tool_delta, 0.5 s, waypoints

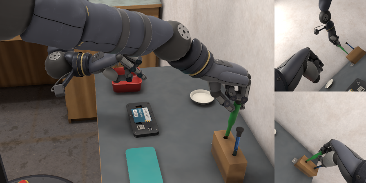R 198 456 621, 23 97 -6, 95 -20 25, 0, tips 13 47 120, 16 71 127, 6 45 63, -10 43 56, -21 38 54. L 9 473 778, 87 49 -4, -47 86 20, 0, tips 21 -44 81, 17 -48 124, 6 -44 74, -10 -40 66, -23 -38 60. Base. Camera 1489, 0 56 83, 100 1 0

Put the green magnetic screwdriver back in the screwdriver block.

R500498499500500500501t503513493i501488498m500499501r500500500l501500500 L499501500t500500500i500500501m500500501r500500500l500500500 B501500500
